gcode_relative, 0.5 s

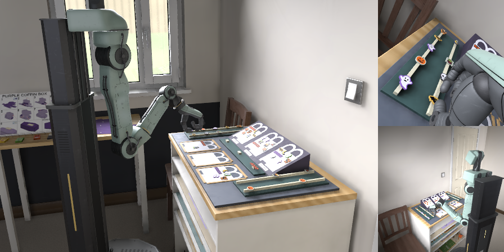R 392 293 45, 5 2 -100, 95 31 6, 6, tips 22 38 129, 24 74 131, 8 52 90, -13 48 79. Base. Camera 495 -1429 619, -7 95 -30, 100 7 -2

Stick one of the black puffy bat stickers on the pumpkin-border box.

G91 G1 X0.3 Y-0.5 Z-18.7 A0.0 B-0.5 C0.0 S2.4
M100 (thumb) -0.1 3.1 -0.3
M100 (index) 0.4 -3.6 0.1
